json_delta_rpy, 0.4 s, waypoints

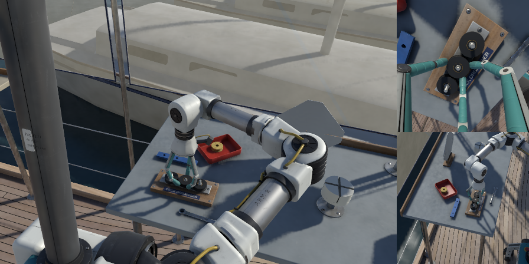R 526 -54 42, -1 0 -100, -100 1 1, 41, tips 0 -41 200, 20 10 202, -15 9 201. Camera -216 -291 855, 77 20 -61, 28 -96 4

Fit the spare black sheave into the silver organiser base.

{"arm": {"position": {"x": 0.2, "y": 0.2, "z": -1.9}, "rotation": {"roll": 0.0, "pitch": -0.1, "yaw": 0.0}, "grip": 0.27, "thumb": {"thumb_x": 0.0, "thumb_y": -19.0, "thumb_z": 0.0}, "index": {"index_x": 10.0, "index_y": 6.0, "index_z": 0.0}, "middle": {"middle_x": -9.0, "middle_y": 5.0, "middle_z": 0.0}}}
